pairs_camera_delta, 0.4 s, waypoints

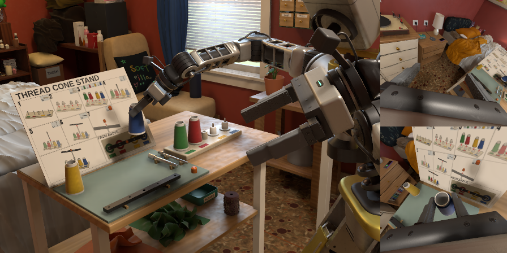R -166 -50 1361, -72 62 32, 12 -34 93, 39. L 88 9 616, -86 43 26, 4 -46 89, 110. Base. Camera 1407, -4 -94 -34

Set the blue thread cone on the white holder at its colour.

R: position x=+109 y=-57 z=+88 rotation rx=+0.6 ry=+10.0 rz=+3.4 grip=-10 | L: position x=+0 y=+0 z=+0 | base forward=+0 left=+0 turn_left=+0.0
